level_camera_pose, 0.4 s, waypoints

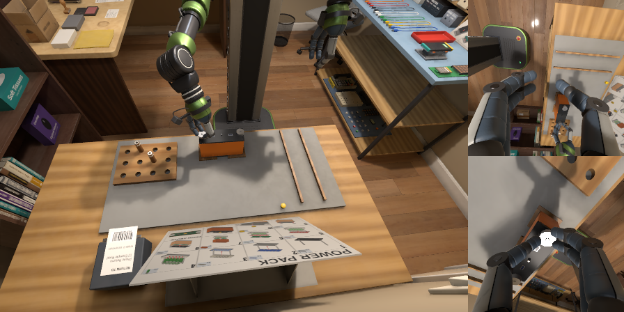R -89 562 455, 1 100 0, -71 1 70, 15, tips 0 -16 143, 12 16 146, -12 17 146. L 279 382 621, -1 100 0, 11 0 -99, 30, tips 0 24 145, 12 -23 146, -12 -23 147. Base. Camera 688, 3 84 55, 100 -3 0
R478640364501600500429501570015t500500500i500500500m500500500 L570596405499600500511500401030t500500500i500500500m500500500 B500500500

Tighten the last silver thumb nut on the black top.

R478641364500600500432500574000t500521491i500482493m500481492 Lt500499500
